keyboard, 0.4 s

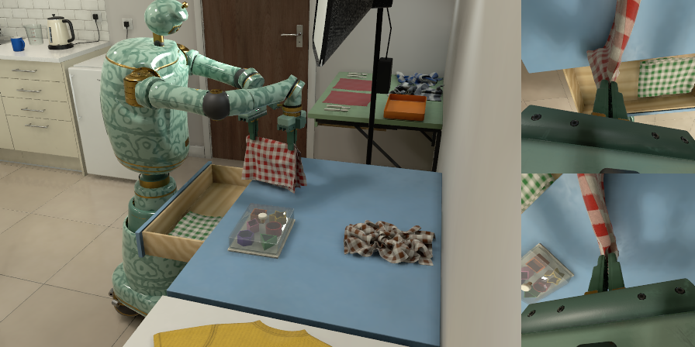R 96 675 1651, 0 100 0, 61 0 79, 4. L -40 675 1758, 2 100 -1, -62 0 -78, 2. Base. Camera 1638, -1 43 90, 100 2 0

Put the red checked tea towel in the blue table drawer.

R> a12 r2 w1 e5 l1 L> a2 r2 w8 i1 e4 l1 z2
